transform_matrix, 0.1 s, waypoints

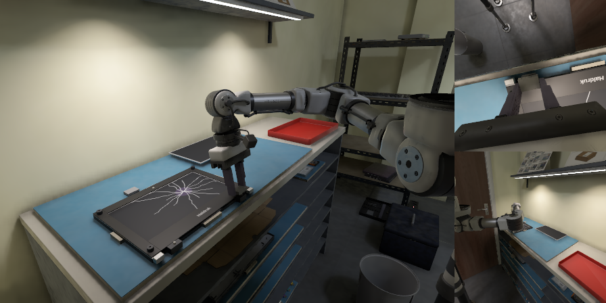R 634 2 45, -20 2 -98, 11 99 0, 35. Base. Camera 337 512 376, 50 -79 -36, -85 -53 -2
matrix: -0.973 0.107 -0.203 0.634 0.105 0.994 0.018 0.002 0.204 -0.003 -0.979 0.045; gripper: 0.035
base: 0.000 0.000 0.000

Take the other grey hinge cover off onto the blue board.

matrix: -0.975 0.107 -0.193 0.641 0.106 0.994 0.017 0.001 0.194 -0.004 -0.981 0.053; gripper: 0.000
